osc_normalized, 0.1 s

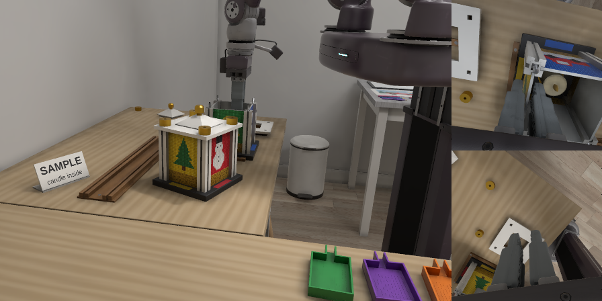R 303 -344 219, 0 0 -100, -86 -50 0, 13. L 349 -86 105, 0 0 -100, 25 97 0, 13. Base. Camera 452 899 314, -7 -95 -32, -100 7 3

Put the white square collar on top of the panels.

[0.000, 0.000, 0.000, 0.000, 0.000, 0.000, 0.73, 0.000, 0.000, 0.000, 0.000, 0.000, 0.000, 0.73, 0.000, 0.000, 0.000]
